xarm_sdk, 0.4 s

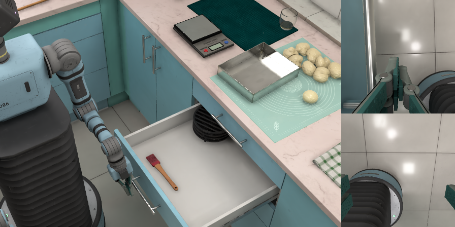R 454 -212 140, 0 0 -100, 0 -100 0, 120. L 352 267 28, 30 9 -95, -4 -99 -10, 0. Camera 1342 -170 1614, -58 37 -73, 53 85 1
right.set_servo_cartesian([454.3, -212.2, 140.2, 180.0, 0.0, 0.0])
right.set_gripper_position(850)
left.set_servo_cartesian([352.5, 267.1, 27.9, -173.7, -16.9, -3.9])
left.set_gripper_position(0)

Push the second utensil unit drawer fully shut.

right.set_servo_cartesian([454.1, -212.5, 140.2, 180.0, 0.0, 0.0])
left.set_servo_cartesian([353.4, 297.6, 26.7, -171.7, -17.1, -4.0])
